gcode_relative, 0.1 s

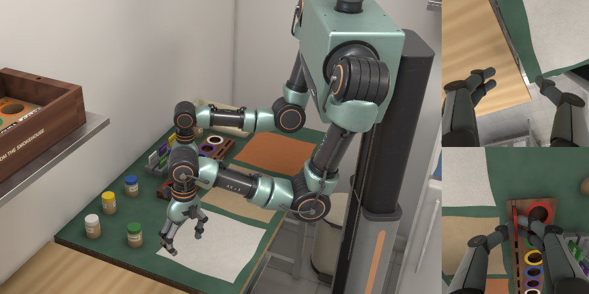R 457 -174 85, 2 2 -100, 89 -45 1, 1, tips 0 -8 145, 12 10 146, -12 9 146. L 449 225 178, 0 0 -100, -80 -61 0, 66, tips 0 42 146, 12 -41 146, -12 -41 146. Base. Camera 410 1232 1106, -4 -84 -54, -100 4 2

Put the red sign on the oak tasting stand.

T1 G91 G1 X0.5 Y0.1 Z-1.4 A0.0 B0.0 C0.0 S0.0
T2 G91 G1 X0.0 Y0.0 Z0.0 A0.0 B0.0 C0.0 S66.3
